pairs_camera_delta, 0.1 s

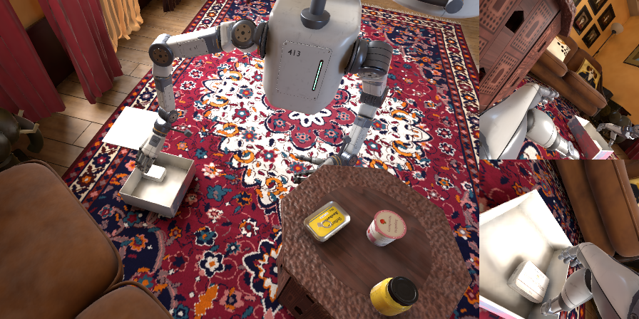R -369 8 1189, -39 53 75, -28 71 -64, 87, tips 15 -4 125, 21 97 126, 4 97 126, -13 98 121, -28 98 106. L 220 25 1081, -98 -11 16, 19 -61 77, 96, tips 15 12 123, 21 -106 124, 4 -106 125, -13 -107 122, -28 -104 102. Camera 1072, 3 -61 -79

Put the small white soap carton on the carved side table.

R: position x=+0 y=+21 z=+27 rotation rx=-0.1 ry=+0.4 rz=+0.5 grip=-1 thumb thumb_x=+0 thumb_y=+0 thumb_z=+0 index index_x=+0 index_y=+1 index_z=+0 middle middle_x=+0 middle_y=+0 middle_z=+0 ring ring_x=+0 ring_y=+0 ring_z=+0 little little_x=+0 little_y=+0 little_z=+1 | L: position x=+0 y=+0 z=+0
